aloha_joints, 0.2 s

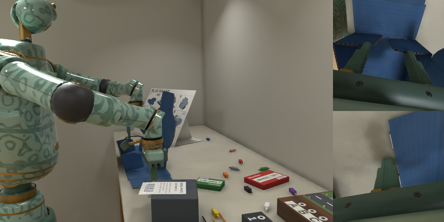R joints 78 50 -92 98 101 -89 73, 480 -270 812, 0 0 -100, -5 100 0, 0. L joints 79 31 -81 102 110 -113 13, 471 122 887, 2 1 -100, 100 -5 2, 64. Torso joints 301. Base. Camera 363 -1134 1165, 19 97 -14, 98 -19 -3
[1.380, 0.547, -1.408, 1.782, 1.915, -1.972, 0.228, 0.58, 1.368, 0.874, -1.601, 1.702, 1.758, -1.556, 1.281, 0.00, 0.301, 0.000, 0.000, 0.000]

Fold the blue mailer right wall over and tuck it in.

[1.359, 0.543, -1.408, 1.754, 1.905, -1.962, 0.201, 0.59, 1.369, 0.850, -1.605, 1.697, 1.757, -1.561, 1.301, 0.00, 0.300, 0.000, 0.000, 0.000]
